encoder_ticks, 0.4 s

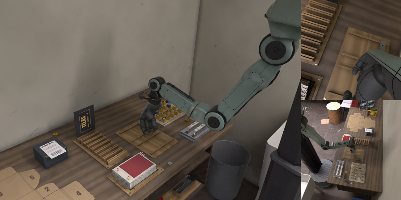R joints -21 20 89 11 -108 30, 503 247 69, -64 20 -74, 76 2 -65, 31, tips 21 21 132, 21 91 135, 8 52 90, -13 48 80. Torso joints 756. Base. Camera -426 928 899, 71 -52 -48, -57 -82 3
1812,2271,3059,2173,824,2392,31,21,21,132,21,91,135,8,52,90,-13,48,80,756,0,0,2048

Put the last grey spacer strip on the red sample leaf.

1864,2363,2895,2233,875,2050,21,22,28,129,22,82,130,8,52,90,-13,48,79,756,0,0,2048
